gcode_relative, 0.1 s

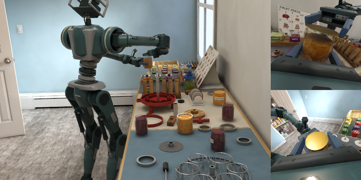R 506 -141 242, 26 93 -27, 96 -27 -1, 77. L 508 -142 171, 24 -97 -10, -97 -24 0, 80. Base. Camera -1527 -1703 699, 73 62 -28, 63 -77 -5

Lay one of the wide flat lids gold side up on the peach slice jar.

T1 G91 G1 X-0.9 Y0.5 Z-2.0 A0.0 B0.0 C0.0 S71.9
T2 G91 G1 X0.0 Y0.0 Z0.0 A0.0 B0.0 C0.0 S70.3
